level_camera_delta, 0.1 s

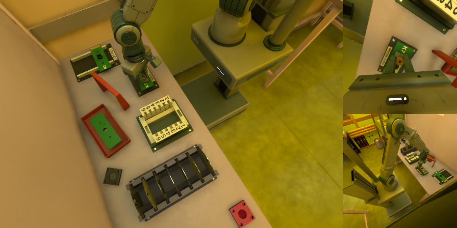R -130 532 371, 1 100 0, -49 0 -87, 22. Base. Camera 1440, -3 93 37, 100 4 0

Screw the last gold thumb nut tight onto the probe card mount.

R498498500500558501478 B500500500
